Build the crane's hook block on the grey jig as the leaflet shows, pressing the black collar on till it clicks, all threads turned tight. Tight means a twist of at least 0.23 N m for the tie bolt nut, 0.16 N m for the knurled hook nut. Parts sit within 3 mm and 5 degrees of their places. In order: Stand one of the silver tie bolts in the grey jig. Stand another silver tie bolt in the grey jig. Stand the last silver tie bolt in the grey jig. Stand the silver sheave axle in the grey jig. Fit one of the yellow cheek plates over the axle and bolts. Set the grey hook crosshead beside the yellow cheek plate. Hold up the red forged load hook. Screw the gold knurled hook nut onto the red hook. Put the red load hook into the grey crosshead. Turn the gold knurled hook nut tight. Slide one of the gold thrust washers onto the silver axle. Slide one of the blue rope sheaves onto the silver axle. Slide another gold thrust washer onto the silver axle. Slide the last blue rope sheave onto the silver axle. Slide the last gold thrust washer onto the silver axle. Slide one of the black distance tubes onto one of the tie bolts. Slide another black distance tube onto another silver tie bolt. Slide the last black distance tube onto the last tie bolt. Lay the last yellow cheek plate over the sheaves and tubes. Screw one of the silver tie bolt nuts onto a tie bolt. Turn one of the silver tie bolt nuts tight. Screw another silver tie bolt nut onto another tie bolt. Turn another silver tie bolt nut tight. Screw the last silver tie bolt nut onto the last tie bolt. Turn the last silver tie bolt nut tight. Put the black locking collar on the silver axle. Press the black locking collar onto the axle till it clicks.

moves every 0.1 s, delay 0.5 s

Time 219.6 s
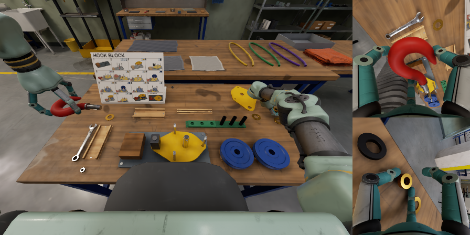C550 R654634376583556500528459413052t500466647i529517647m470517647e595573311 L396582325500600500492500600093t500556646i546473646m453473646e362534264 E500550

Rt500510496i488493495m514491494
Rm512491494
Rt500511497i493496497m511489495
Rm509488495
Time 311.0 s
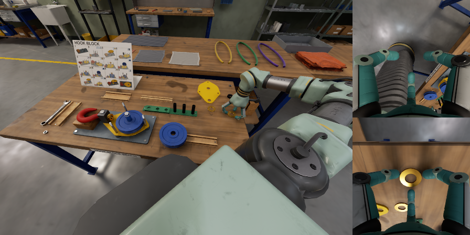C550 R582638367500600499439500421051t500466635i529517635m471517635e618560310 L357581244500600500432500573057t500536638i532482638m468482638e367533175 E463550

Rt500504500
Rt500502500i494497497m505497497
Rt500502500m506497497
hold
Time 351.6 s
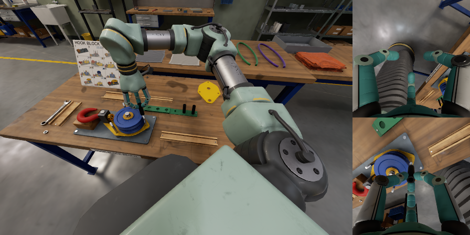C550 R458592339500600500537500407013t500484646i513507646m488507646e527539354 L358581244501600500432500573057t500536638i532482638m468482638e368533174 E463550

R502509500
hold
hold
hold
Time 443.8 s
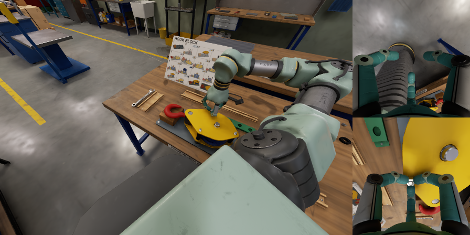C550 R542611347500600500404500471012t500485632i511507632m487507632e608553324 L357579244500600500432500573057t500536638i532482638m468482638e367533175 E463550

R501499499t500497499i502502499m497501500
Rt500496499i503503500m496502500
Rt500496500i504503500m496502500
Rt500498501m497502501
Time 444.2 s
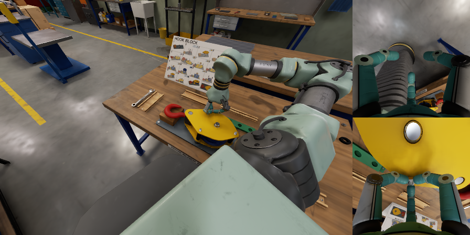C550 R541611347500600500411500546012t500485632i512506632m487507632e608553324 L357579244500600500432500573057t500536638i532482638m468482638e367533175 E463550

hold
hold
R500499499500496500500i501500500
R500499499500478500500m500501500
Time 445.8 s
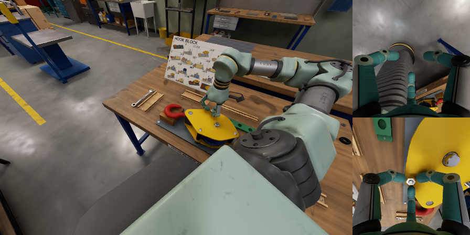C550 R542611347500600500422500438026t500479633i518510632m482511633e608553324 L357579244500600500432500573057t500536638i532482638m468482638e367533175 E463550

R501499499500424500500
R501499499500424500500
R501499500500424500500e499504502
R501499500501425500500
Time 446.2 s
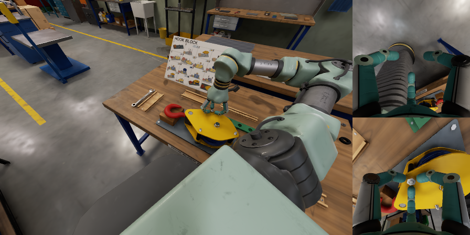C550 R542611347500600500492500400026t500479633i518510632m482511633e608552324 L357579244500600500432500573057t500536638i532482638m468482638e367533175 E463550

R501499499501425500500
R501499499500425500500
R501498499500424500500
R501499500500424500500
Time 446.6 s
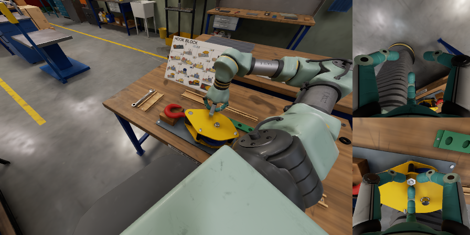C550 R542611347500600500567500426026t500479633i518510632m482511633e608552324 L357580244500600500432500573057t500536638i532482638m468482638e367533175 E463550

R501499500500424500500
R501499500500425500500
R500499499500425500500
R500499499500425500500
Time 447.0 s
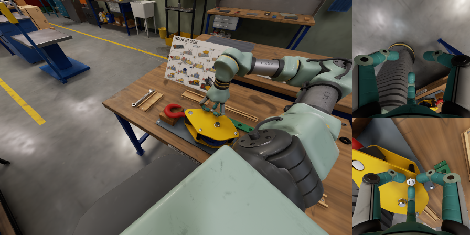C550 R542611347500600500600500497026t500479633i518510632m482511633e608552324 L357579244500600500432500573057t500536638i532482638m468482638e367532175 E463550

R500499499500428500500
R501499499500447500500
R501499499500469500500
R501499499
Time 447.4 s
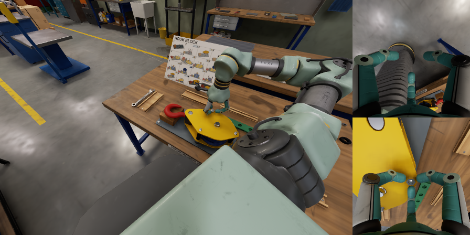C550 R542611347500600500571500571026t500479633i518510632m482511633e608552324 L357579244500600500432500573057t500536638i532482638m468482638e367532175 E463550

hold
hold
hold
R501499499500492501500
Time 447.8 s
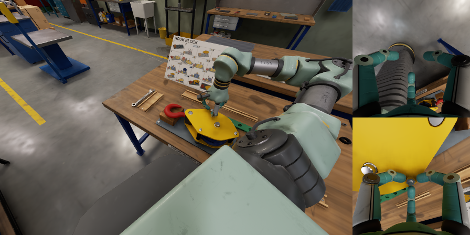C550 R542611347500600500507500600026t500479633i518510632m482511633e608552324 L357579244500600500432500573057t500536638i532482638m468482638e367532175 E463550

R501499499500486501500t500505500i497498500m504498500
R501499499500486500500i496498500m504497500
Rt500505500i496498500m504497500
Rt500504500i496498500m505497500
Rt500499500i496498500m505497500
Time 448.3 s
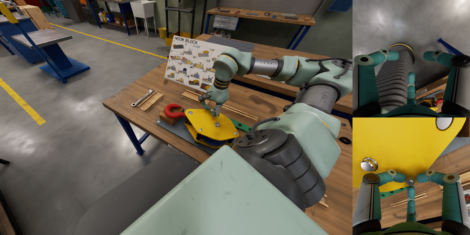C550 R542611347500600500501500600026t500479633i518510632m482511633e608552324 L357579244500600500432500573057t500536638i532482638m468482638e367532175 E463550

Ri496498500m501500499
Ri498499500m500500499
Rt500511493i488493490m514492489
Rt500519487i479488480m523487479
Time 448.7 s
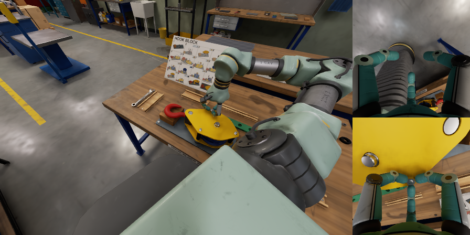C550 R542611347500600500488500599017t500484633i515509632m486508633e608551324 L357579244500600500432500573057t500536638i532482638m468482638e367532175 E463550

Rt500519486i478488478m524486477
R501499499501503500500t500518487
R501499499501523500500
R501499499500545500500
R501499499500564501500
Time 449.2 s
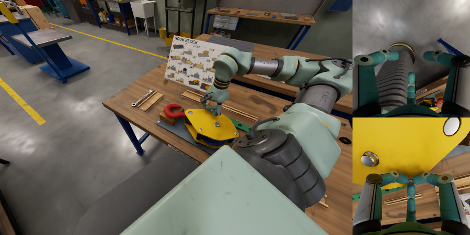C550 R542611347500600500488500599011t500485632i511506632m488507632e608552324 L357579244500600500432500573057t500536638i532482638m468482638e367532175 E463550

R501499499500573501500
R501499499500576500500t500520484i476486474m526485473
R501499499500577500500t500522482i474485470m528483469
R501499499500577500500t500524479i472483466m530482464
R501499499500577500500
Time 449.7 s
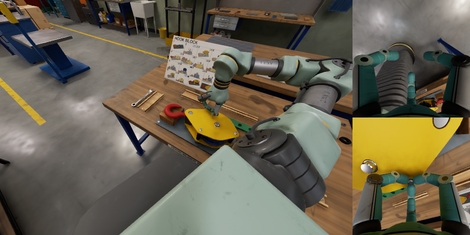C550 R542611347500600500514500599011t500485632i511507632m488507632e608552324 L357579244500600500432500573057t500536638i532482638m468482638e367532175 E463550

R501499498500577500500
R500499498500577500500
R500499498500578500500
R500499498500578500500
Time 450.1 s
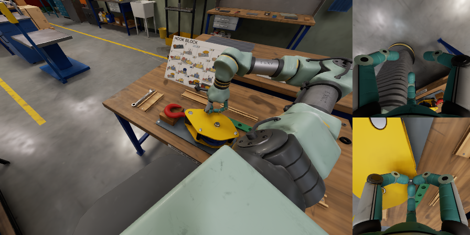C550 R542611347500600500581500558011t500486632i511507632m488507632e608551324 L357579244500600500432500573057t500536638i532482638m468482638e367532175 E463550

R500499499500577500500
R500498499500577500500
R500498499500577500500
R500498499500577500500
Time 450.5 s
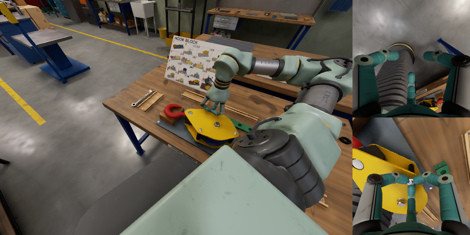C550 R542611347500600500598500479011t500486632i511507632m488507632e608551324 L357579244500600500432500573057t500536638i532482638m468482638e367532175 E463550

R499498499500577500500
R499498499500577500500
R499498499500578500500
R499498499500578500500
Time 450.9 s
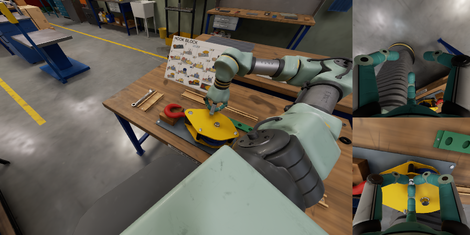C550 R542611347500600500550500414011t500486632i511507632m488507632e608551324 L357579244500600500432500573057t500536638i532482638m468482638e367532175 E463550

R500498500500578500500
R500498500500577500500
R500498500500577500500
R500498500500577500500
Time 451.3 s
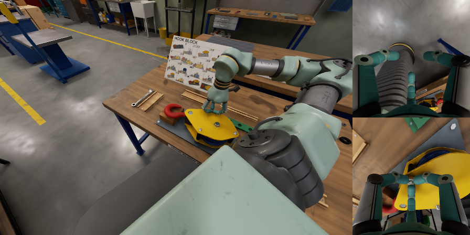C550 R542611347500600500470500405011t500486632i511507632m488507633e608552324 L357579244500600500432500573057t500536638i532482638m468482638e367532175 E463550

R500498500500577501500
R500498500500574501500
R500498500500555501500
hold
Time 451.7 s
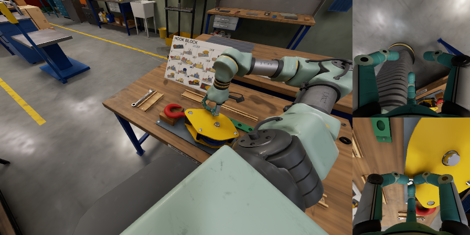C550 R541611347500600500409500458011t500486632i511507632m488507633e608552324 L357579244500600500432500573057t500536638i532482638m468482638e367532175 E463550

R500498500500514500500i471484465m530482463
hold
hold
hold
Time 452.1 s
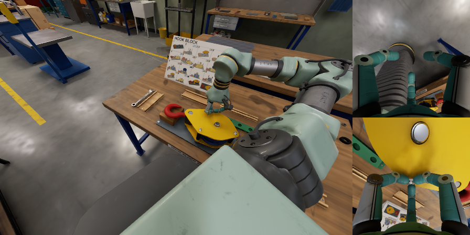C550 R541611347500600500407500537011t500486632i511507632m489507633e608552324 L357579244500600500432500573057t500536638i532482638m468482638e367532175 E463550

Rt500513490i481491485m518489484
Rt500500499i499500500m501500500
Rt500498500i501501500m499501500
Rt500497500i502502500m498502500
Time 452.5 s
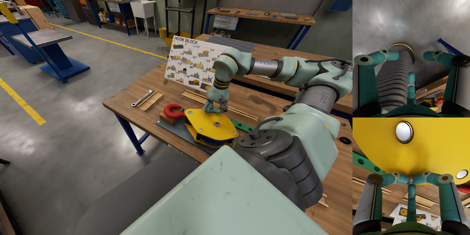C550 R541611347500600500415500553012t500486633i512506633m489508633e608553324 L357579244500600500432500573057t500536638i532482638m468482638e367532175 E463550

Rt500496500i503502500m496502500
Rt500493500i506504500m493504500
Rm494502500
Rt500498500
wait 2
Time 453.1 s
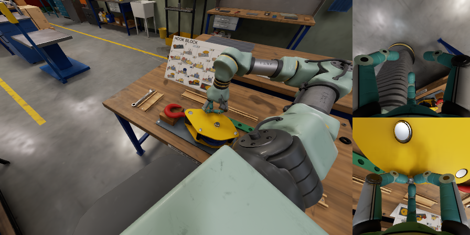C550 R541610347500600500416500554016t500483633i513507633m488509633e608553324 L357579244500600500432500573057t500536638i532482638m468482638e367532175 E463550

R501492499
R501479499
R501467499
R501461499
R501466498
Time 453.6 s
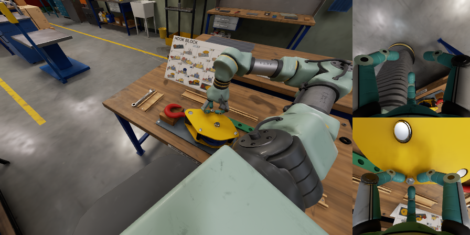C550 R541610347500600500416500554028t500478633i519511633m482511633e608553324 L357579244500600500432500573057t500536638i532482638m468482638e367532175 E463550

R501478499
hold
hold
hold
